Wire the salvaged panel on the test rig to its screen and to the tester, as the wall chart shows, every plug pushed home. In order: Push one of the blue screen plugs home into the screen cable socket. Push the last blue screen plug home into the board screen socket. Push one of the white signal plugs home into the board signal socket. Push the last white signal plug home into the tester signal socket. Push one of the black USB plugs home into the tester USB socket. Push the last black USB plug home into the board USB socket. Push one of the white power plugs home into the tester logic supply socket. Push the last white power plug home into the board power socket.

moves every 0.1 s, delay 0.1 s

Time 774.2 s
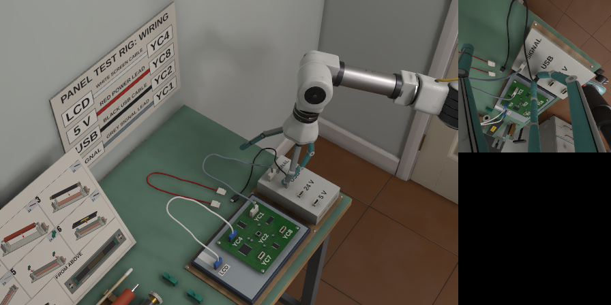C551 R531840501483598487581506441092t500368682i511507700m489504700e631786509

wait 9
R501499499
hold
R501500499
hold
hold
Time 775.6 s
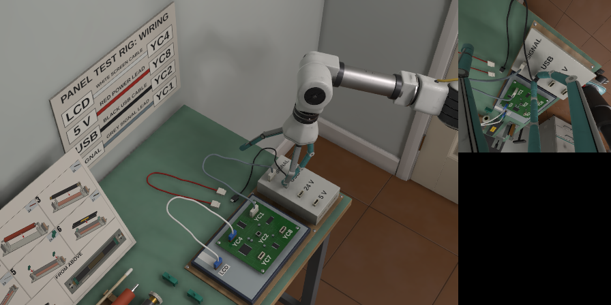C551 R531840501483598487581506441091t500368682i511507700m489504700e631786509

hold
hold
R500499499
R500499500
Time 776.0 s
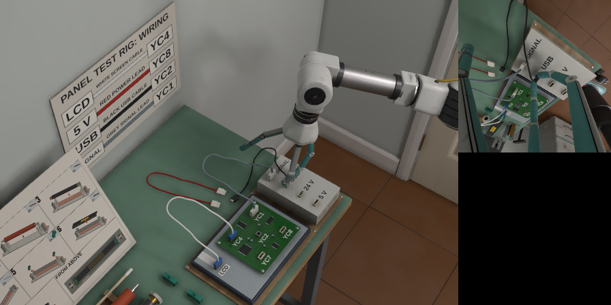C551 R531840501483598487581506441091t500368682i511507700m489504700e631786509

hold
hold
R501499500
R501499501
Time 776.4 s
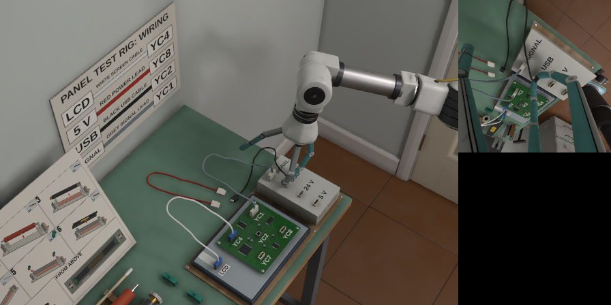C551 R531840501483598487581506442092t500368682i511507700m489504700e631786508

hold
hold
hold
R500499499
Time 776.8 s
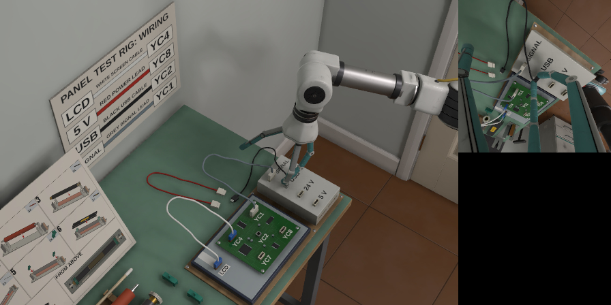C551 R531840502483598487581506441091t500368682i511507700m489504700e631786509

hold
hold
hold
hold
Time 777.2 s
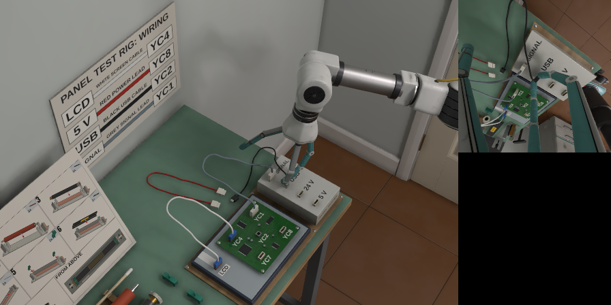C551 R531840502483598487581506441091t500368682i511507700m489504700e631786509

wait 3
R500499498501498499500
R499499498503497498500
R498499497504496497500
R498499497506496496500
R498499496506497496500
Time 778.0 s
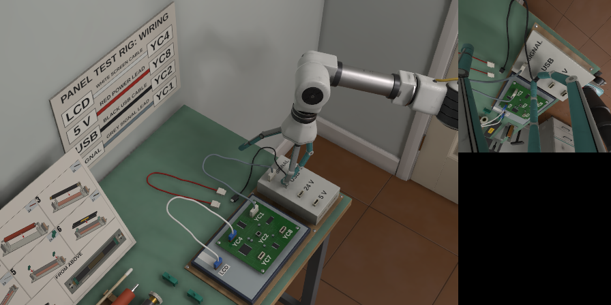C551 R531840502486598489583506444091t500368682i511508700m489504700e628785508

R498499496507498496500
R498499496506499496500
R498499496506499496500
hold
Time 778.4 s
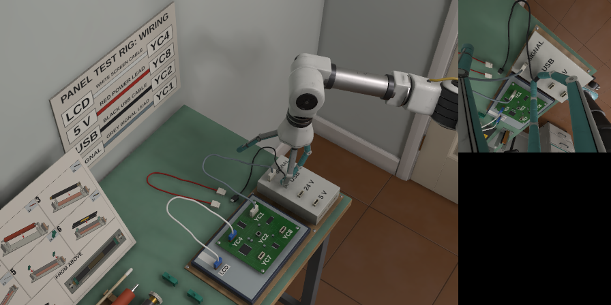C551 R530840502491599495584505446091t500368682i511508700m489503700e625784507

hold
hold
hold
hold
